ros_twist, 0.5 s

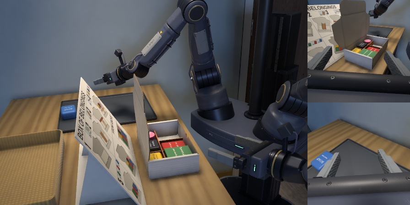R 391 -524 153, 20 -91 -37, -98 -22 2, 79. L 509 221 172, 3 -100 -7, -99 -2 -13, 110. Base. Camera 1075 589 586, -61 -69 -40, -74 67 -4

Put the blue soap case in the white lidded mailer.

right_twist: {linear: {x: 0.134, y: -0.068, z: -0.068}, angular: {x: 0.75, y: -0.12, z: -0.57}}
right_gripper: {position: 0.079}
left_twist: {linear: {x: 0.000, y: -0.001, z: 0.000}, angular: {x: 0.00, y: 0.00, z: 0.00}}
left_gripper: {position: 0.110}
cmd_vel: {linear: {x: 0.000, y: 0.000}, angular: {z: 0.000}}
